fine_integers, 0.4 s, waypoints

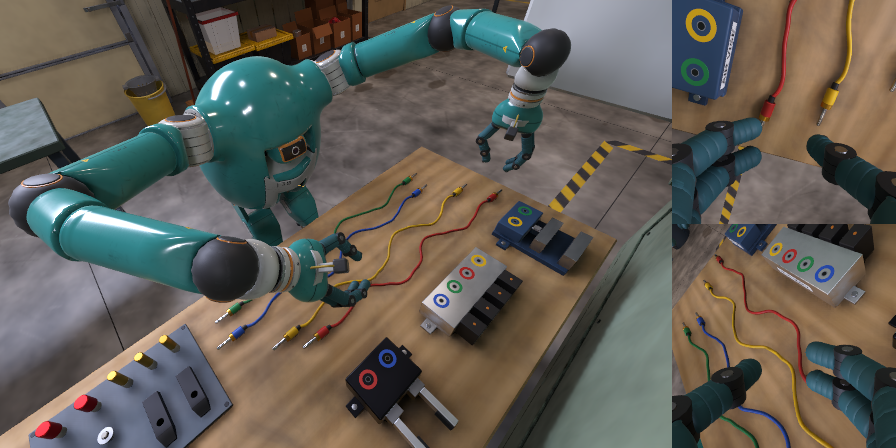R 586 -180 149, 15 73 -66, 68 -56 -47, 32, tips 0 -25 146, 12 24 147, -12 24 147. L 603 277 137, -3 4 -100, -97 -24 1, 32, tips 0 25 146, 12 -24 147, -12 -24 147. Base. Camera 787 -375 586, -52 42 -75, 68 73 -6
58621,-17981,14937,-22223,-7968,-5546,3151,0,-2491,14556,1152,2369,14680,-1152,2371,14680,60318,27747,13679,-24619,19206,736,3189,0,2514,14576,1151,-2385,14664,-1152,-2386,14664,0,0,0

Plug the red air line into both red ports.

58059,-22551,10970,-23896,-15384,-3102,3241,0,-2487,14561,1151,2403,14689,-1151,2403,14689,61719,28597,11001,-22179,21546,702,3208,0,2509,14582,1151,-2347,14695,-1152,-2347,14695,-2,-2,0
